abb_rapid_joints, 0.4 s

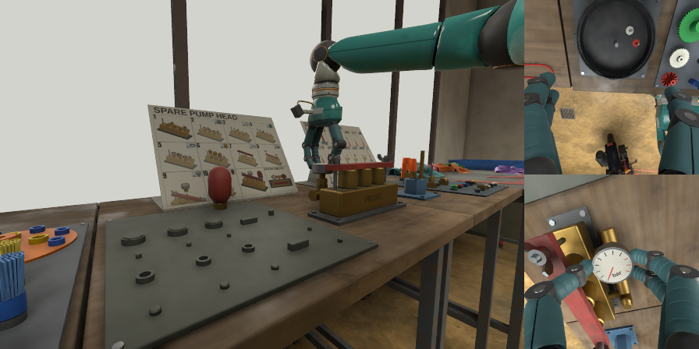R joints 93 97 -50 87 98 -97 29, 520 -471 105, 1 -1 -100, 98 -21 1, 42, tips 0 -29 145, 12 29 146, -12 30 146. L joints 64 129 -29 101 -56 90 -80, 400 484 192, 0 0 -100, 0 -100 0, 126, tips 0 75 145, 12 -74 147, -12 -74 147. Torso joints 313. Base. Head -34 6. Camera 163 -52 132, 82 -56 -10, -57 -82 0
T_ROB_R: MoveAbsJ [92.7,96.7,-49.9,87.4,98.2,-97.4,29.0], vmax, fine, tool0;
T_ROB_R: g_MoveTo 42.0;
T_ROB_R: Set_thumb [0.0,-29.4,144.9];
T_ROB_R: Set_index [11.5,29.3,146.1];
T_ROB_R: Set_middle [-11.5,29.9,146.0];
T_ROB_L: MoveAbsJ [63.9,129.3,-28.9,101.4,-56.3,89.9,-80.4], vmax, fine, tool0;
T_ROB_L: g_MoveTo 126.1;
T_ROB_L: Set_thumb [0.0,75.1,145.4];
T_ROB_L: Set_index [11.5,-74.1,146.5];
T_ROB_L: Set_middle [-11.5,-74.1,146.5];
Set_torso [312.7];
Set_base [0.0,0.0,0.0];
Set_head [-34.5,5.8];

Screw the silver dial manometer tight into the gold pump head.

T_ROB_R: MoveAbsJ [92.4,95.9,-49.0,87.1,97.3,-98.5,79.7], vmax, fine, tool0;
T_ROB_R: g_MoveTo 27.3;
T_ROB_R: Set_thumb [0.0,-10.6,139.2];
T_ROB_R: Set_index [11.5,14.5,142.4];
T_ROB_R: Set_middle [-11.5,14.2,142.2];
T_ROB_L: MoveAbsJ [64.0,129.4,-28.9,101.4,-56.3,89.8,-80.4], vmax, fine, tool0;
Set_base [0.1,0.0,0.0];
